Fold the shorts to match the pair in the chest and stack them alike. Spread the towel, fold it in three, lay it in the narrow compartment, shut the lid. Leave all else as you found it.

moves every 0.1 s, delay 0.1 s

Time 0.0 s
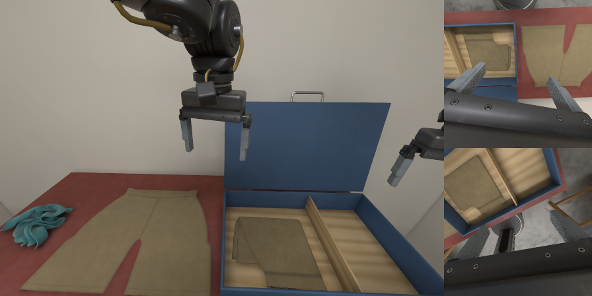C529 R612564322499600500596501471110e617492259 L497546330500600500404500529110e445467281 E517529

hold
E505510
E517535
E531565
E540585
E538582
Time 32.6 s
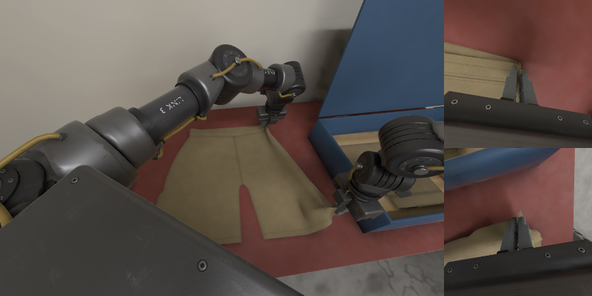C551 R586627294508600495513494401004e625526272 L549638394499596528599498513007e501550345 E528552

R477475497494500502500 L493490500
R476474498493500503500 L492489500500500498500
R476475498493501503500e484481506 L491489499500500498500
R477475498493501503500 L490489499
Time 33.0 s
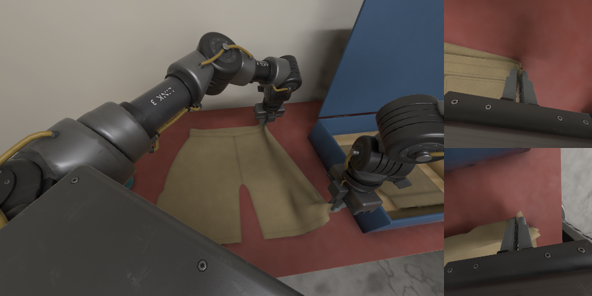C551 R577617293505599487513487402004e620519274 L547634393501596528599495513007e495545349 E528552

R476476497493500503500 L491487499501500498500
R475477497492500504500 L490487499501501498500
R475477497492500504500 L488486499501501497500
R475477498491501504500 L487486499501501497500
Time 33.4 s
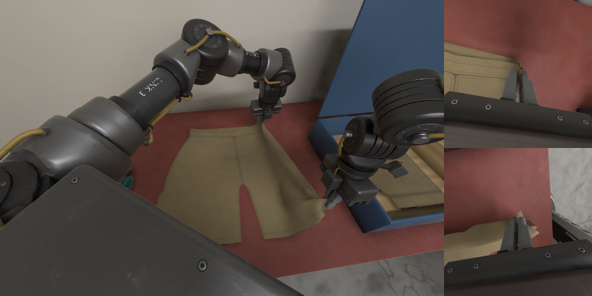C551 R568608292500598478513478403004e614514276 L543630393504596529599492512007e487540353 E528552

R474477498491501504500 L486486500501500497500
R474478497490501504500 L486486499500500497500
R473478497491500504500 L485485499500500497500
R473479497490500504500 L484485499501500497500
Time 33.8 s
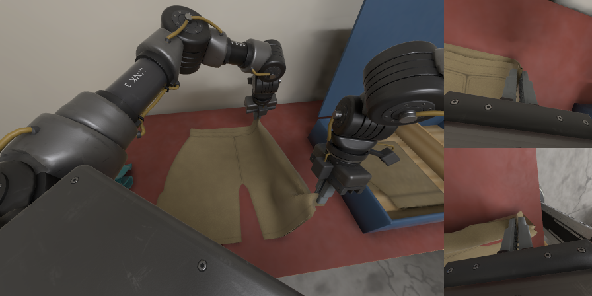C551 R559600291495594467513468406004e608511279 L538624392508595530599488511007e478536356 E528552

R472479497490500505500 L483484499501500496500
R472479497490501505500 L482484499501501496500
R471479497490501505500 L481484499501501496500
R471480497490500504500 L481484498501501496500
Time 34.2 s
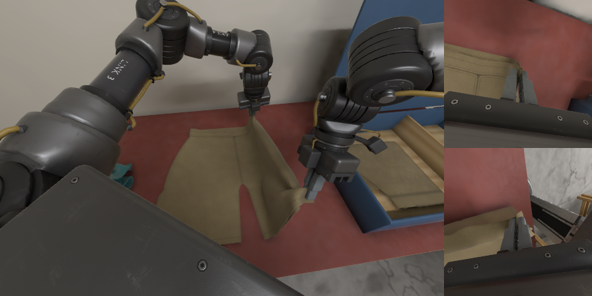C551 R548592290490589456515458411004e602509282 L531618392513594531598483510007e466532359 E528552

R471481496490500504500 L480484498501500496500
R470481496491500504500 L479485498501500496500
R470482496493501505500 L478486499502500495500
R469482496495501505500 L478486499502501495500
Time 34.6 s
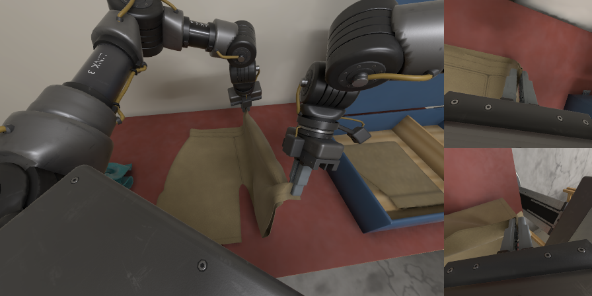C551 R537585289485583446517449416004e595508285 L524612391519593532597477509007e454529360 E528552

R469483496496501505500 L477486499501501495500e464491499
R468486496496501504500 L477488498501501495500e464492498
R469491496497501504500 L476492498501500495500e464498498
R469497496 L475498498502500495500e463503498
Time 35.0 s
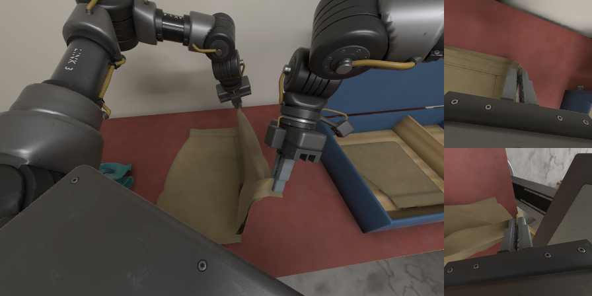C551 R525580288480580443518446418004e590509288 L515608390525591534595471508007e440526360 E528552

R470502497499500502500 L475503499502500495500e463509498
R470507496 L475508498502501495500e461512497
R470511496 L474512499501501494500e461517496
R470517496 L473516499501501494500e460518494
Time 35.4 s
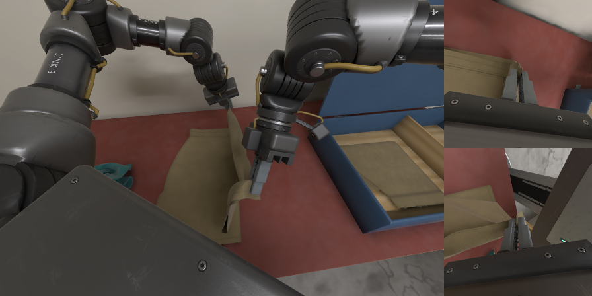C551 R514582287479579442519446418004e583513291 L506610389532588535593464506007e426530358 E528552

R471520497 L474520499501501494500
R476520497 L477520498502501495500
R482516497 L483517499
R490510498 L490510500501500498500
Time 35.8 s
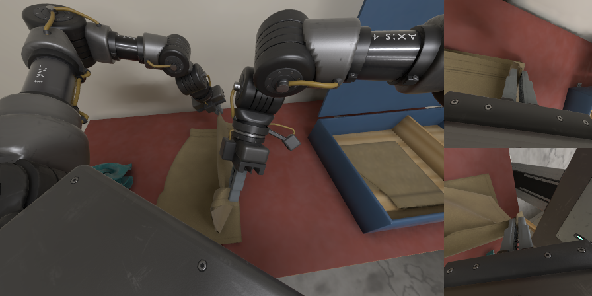C551 R505588286479579442519445418004e577519295 L498616389538585536591458505007e414537356 E528552

hold
hold
R501501499
hold
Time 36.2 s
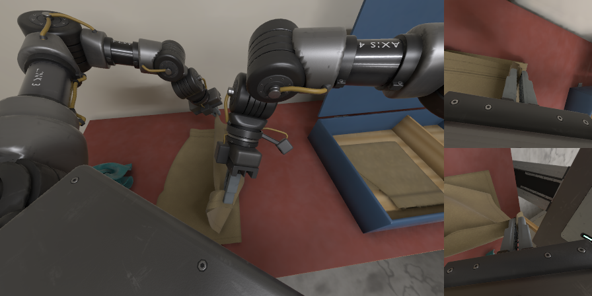C551 R504589286479579442519446418004e575520296 L497617389539585536590457504007e412538355 E528552

hold
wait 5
L501501501
R501500499 L502501501 B500500501
R502500499 B500500503
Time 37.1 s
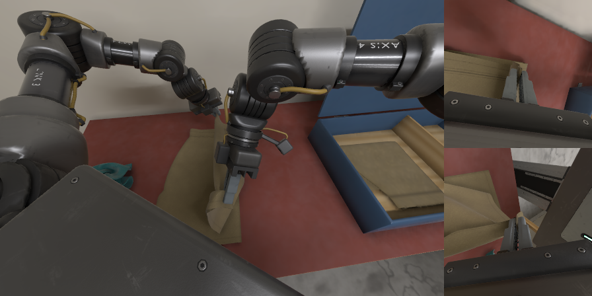C551 R504589286479579442519446418004e575520296 L497617389539585536590457504007e412538355 E528552

L502501501 B500500504
R502500499500501501500 L502501501 B500500506
R502500499 L504501501500501501500 B500500507
R503500499500501500500 L506501501 B500500509
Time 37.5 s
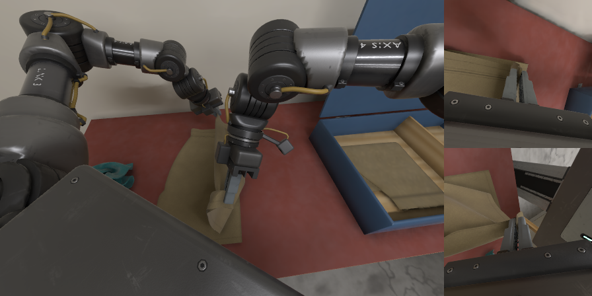C551 R504589286478579443519446418004e577521296 L498617389539585536590457505007e413538355 E528552

R503501499500501500500 L508501501 B500500510
R504501499 L510501500501501500500 B500500511
R505500498500502500500 L511501500501502500500 B500500512
R506500498499502500500 L514501500501503500500 B500500513
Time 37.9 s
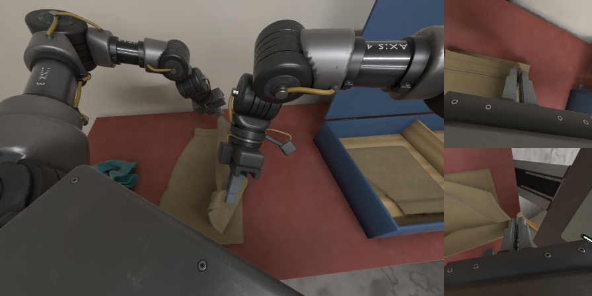C551 R505589286477579443517446418004e578521296 L501617389539585535590457503007e415538356 E528552

R507500498499503500500 L515501501500503500500 B500500515
R507501498 L517500500 B500500516
R508500498500503500500 L518500500500502500500 B500500517
R508500498500503500500 L520500499500503500500 B500500518
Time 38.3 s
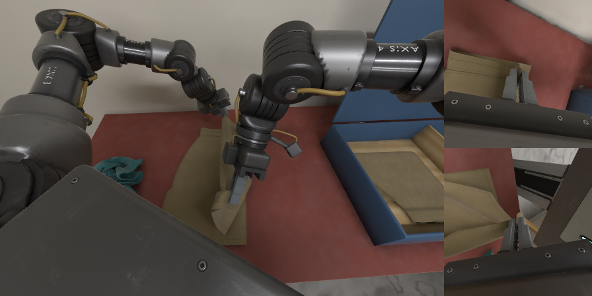C551 R507589286476579443514445418004e582522295 L506617388540585534590457500007e420538358 E528552

R509500497500504500500 L522501499500504500500 B500500519
R509501497500503501500 L523501499500504500500e522498505 B500500520
R510501497500504501500 L524501499501504500500e521496504 B500500520
R510500497500504501500 L525500498501504500500 B500500522
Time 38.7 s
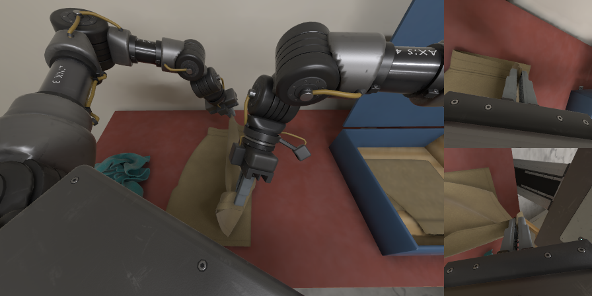C551 R510589285473579445511446417004e587524294 L514618388542585532590457496007e427537359 E528552

R511500496500504500500 L527500497501504500500 B500500523
R510500496500504500500 L527500496500504500500 B500500524
R511500496500505500500 L528501496500505500500 B500500523
R511500496500505500500 L530501495500505500500 B500500524
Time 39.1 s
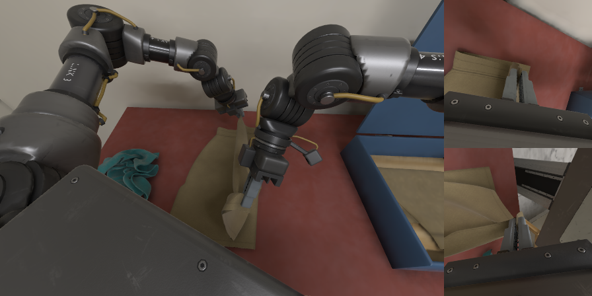C551 R514589284470579447506446416004e593525293 L523617386544585530590457490007e435537361 E528552

R512500495500505500500 L532501495500505500500 B500500525
R512500495500505501500 L531500494501505500500 B500500526
R512500495500505501500 L530500493501506500500 B500500526
R512500495499505500500 L531500492501506500500 B500500526
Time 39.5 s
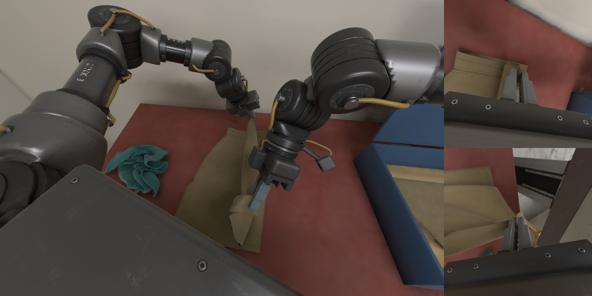C551 R518589283466579449500446416004e600527290 L534617384545585527589457484007e444538361 E528552

R512501494499505500500 L533500492500505500500 B500500526
R512501493500505500500 L533500491500505500500e530499498 B500500526
R512500493500506501500 L533500490500505500500e529499497 B500500527
R512500493500506501500 L532500490501506500500e528498496 B500500527
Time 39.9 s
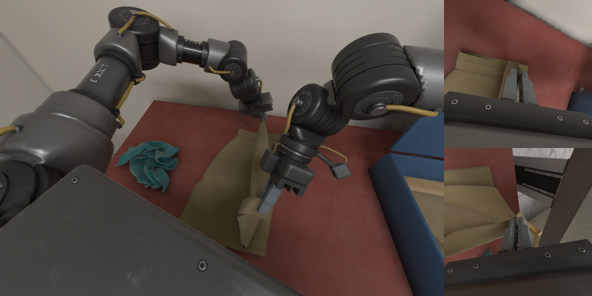C551 R523589281463579452494446416004e607529287 L546617381547585523588458478007e455538361 E528552

R512500493500506500500 L532500489500506500500 B500500527
R512500493500505500500e518502489 L531500489500506500500 B500500526
R512500493500505500500e519500488 L532500488500505499500 B500500526
R512500493500506501500 L531500487501505499500 B500500526
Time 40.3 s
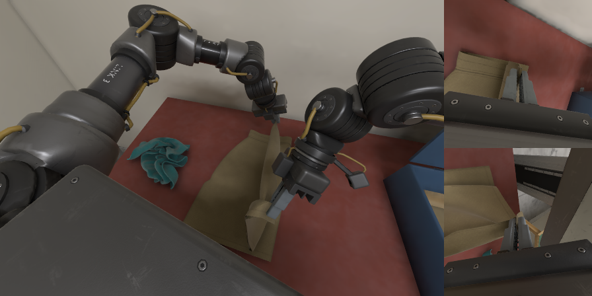C551 R527589278459579455487446417004e614530283 L558617377549585519586458471007e466538359 E528552

R511500492500506501500 L531500486501506500500 B500500526
R511500492499505501500 L531499486501506500500 B500500525
R511500492499505500500 L530500486500505500500 B500500524
R511500492500505500500 L529500486500505499500 B500500524
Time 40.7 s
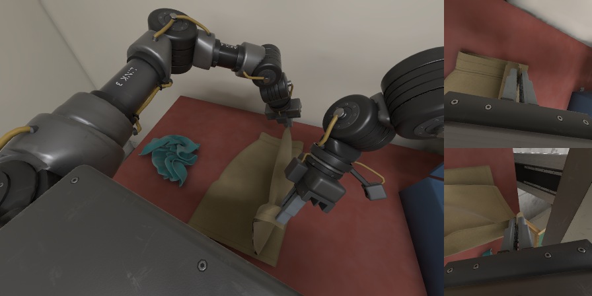C551 R531589276456579458482446418004e621532279 L570617371550585516583458465007e476539356 E528552

R509500492500505500500 L527500486500505500500 B500500524
R509500492500505501500 L526500486500505500500 B500500523
R509500492500505501500 L526500485500505500500 B500500522
R509500492500505501500 L526500485501505499500 B500500521
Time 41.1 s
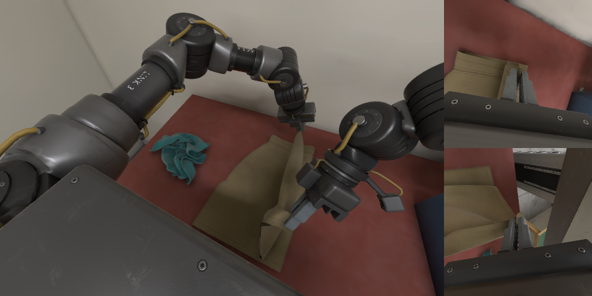C551 R535589273453579461476446420004e627533274 L580617366551585512581458459007e486540353 E528552

R509500492500505500500 L525500485501505499500 B500500520
R508500492500505500500 L523499485501505499500 B500500519
R507500492500504500500 L522499486500504500500 B500500518
R507500492499504500500 L521500486500504500500 B500500517
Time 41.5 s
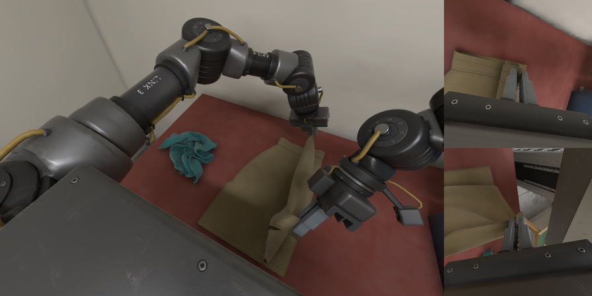C551 R538589271451579464470446421004e631534269 L589617360552585509578457454007e493541349 E528552

R506500493499504501500 L520500487500504500500 B500500516
R506500493500504501500 L518500487 B500500515
R505500494500503501500 L516500488500503500500 B500500514
R505500494500503500500 L515500488500503500500 B500500512
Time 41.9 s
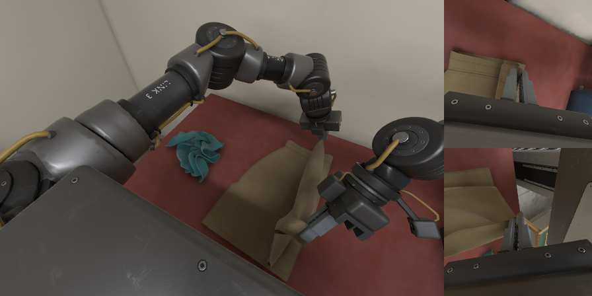C551 R541589268449579467466446423004e635535264 L596617355552585506576457450007e500542345 E528552

R504500494500503500500 L514500490501503500500 B500500511
R504500494500503500500 L514500490501503499500 B500500510
R504500495 L512500491 B500500509
R503500496500502501500 L510500492500502499500 B500500507
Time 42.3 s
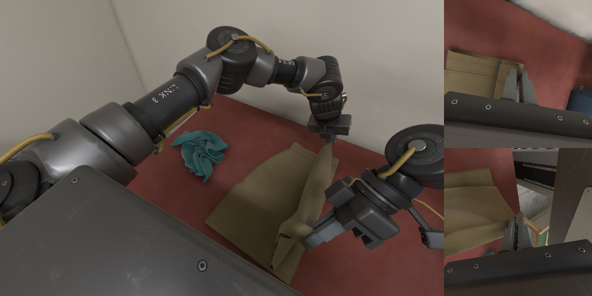C551 R542589267448579469463446424004e637535261 L601617351552585504573458447007e505542342 E528552

R503500496 L509500493500502500500 B500500505
R502500496500502500500 L507500494500502500500 B500500504
R502500496 L507500495 B500500503
R501500497 L504500496
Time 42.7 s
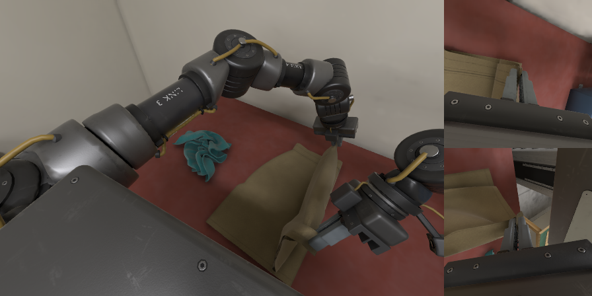C551 R544589265447579470461446425004e639536259 L604617348553585503572457445007e508543339 E528552

R500500498500501501500 L503500497500501500500
R500500499 L503500498
R501500498 L503500499
hold
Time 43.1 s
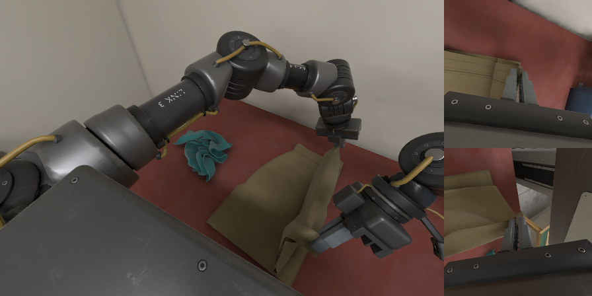C551 R544589265446579471461446426004e640536258 L606617347552585502571457444007e509543338 E528552

hold
hold
R499500500500500500500 L499500500500500500500
L500500500
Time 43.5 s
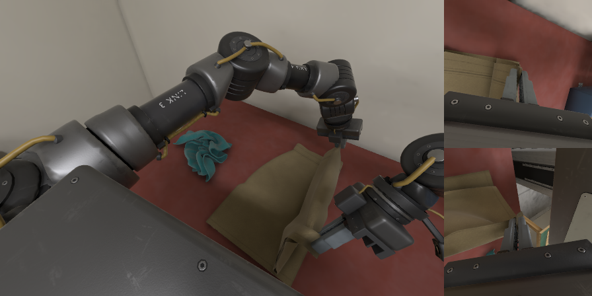C551 R544589265446579471461446426004e640536257 L606617347552585502571457444007e510543338 E528552

hold
hold
hold
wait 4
R496502502499499498500 L497502503500500499500
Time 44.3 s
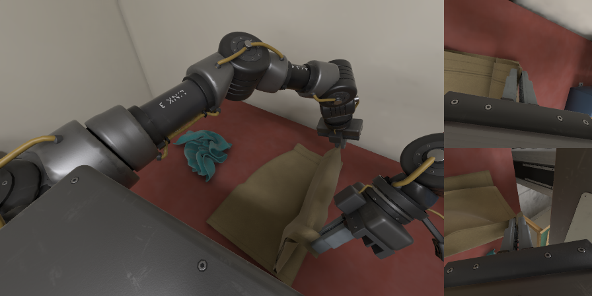C551 R544589265446579471460446426004e640536257 L606617347552585502571458444007e510543338 E528552

R491505505499498496500 L493505505499500498500
R486509509498497493500 L489508508498500497500
R482511512497497491500 L486510510497500496500
R482513512497497490500 L486512510497500496500
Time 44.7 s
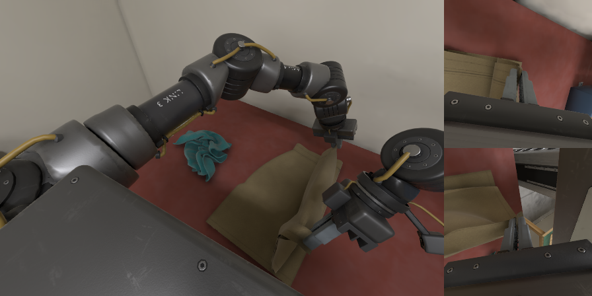C551 R540592267454582467458447426004e632534267 L603620349555584500570454445007e505545342 E528552

R482513511497497490500 L487513509497500496500
R484514510497497490500 L488513508498500496500
R484514510496497490500 L488513508498500496500
R485514510496497490500 L488514508498501496500
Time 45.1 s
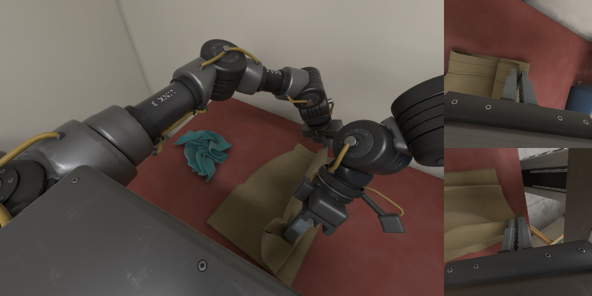C551 R534597272466586462454449427004e618532280 L598625352559581497567449446007e498550347 E528552

R485514510495496490500 L489515508498501496500
R486514509495496489500 L489516507498501496500
R485515509495497489500 L490515507498500496500
R484515509496497490500 L490515507498500497500
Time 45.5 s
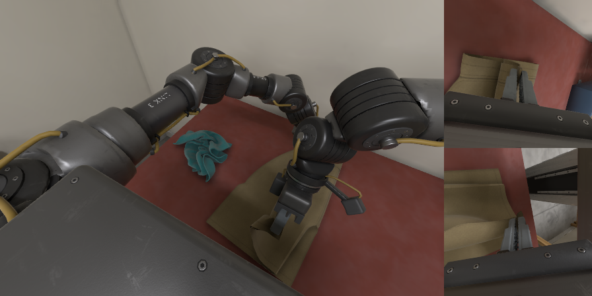C551 R529602275480587455451451428004e603531289 L594630354562578494564444447007e492555350 E528552

R484515510496497490500e455492518 L490515507498500497500
R484514510496497490500e453487515 L491516507498500497500
R484514510497497490500e453489513 L491516506499500497500
R486513508497498492500e461496510 L493514505499500497500
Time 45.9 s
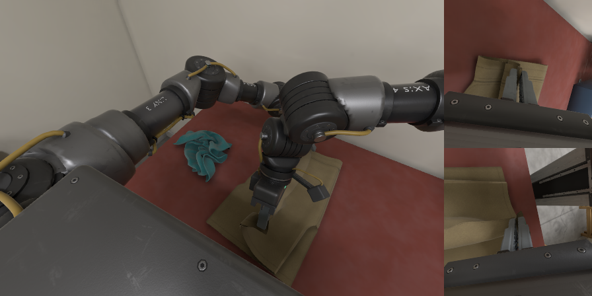C551 R524608279493586450447454429004e586528295 L591636357565575492562441448007e488561352 E528552

R489510506498498494500e470499507 L494511504
Re482498503
R497502501
hold
